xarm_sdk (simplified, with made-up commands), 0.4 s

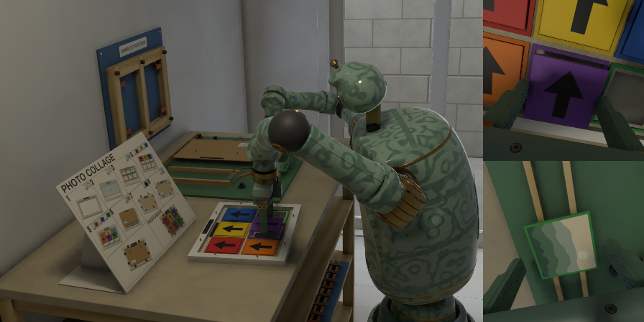R 414 -425 56, 0 0 -100, 98 -19 0, 94. L 441 33 42, 0 -1 -100, -15 -99 1, 79. Base. Camera 384 1579 791, 7 -94 -35, -100 -5 -6
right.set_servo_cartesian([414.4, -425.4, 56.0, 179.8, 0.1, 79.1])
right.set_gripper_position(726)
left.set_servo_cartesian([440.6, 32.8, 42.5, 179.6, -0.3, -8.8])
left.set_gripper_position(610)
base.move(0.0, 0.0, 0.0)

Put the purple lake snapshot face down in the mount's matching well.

right.set_servo_cartesian([414.2, -426.0, 30.7, 179.8, 0.1, 79.1])
left.set_servo_cartesian([440.5, 33.5, 25.3, 179.8, -0.8, -8.8])
left.set_gripper_position(564)
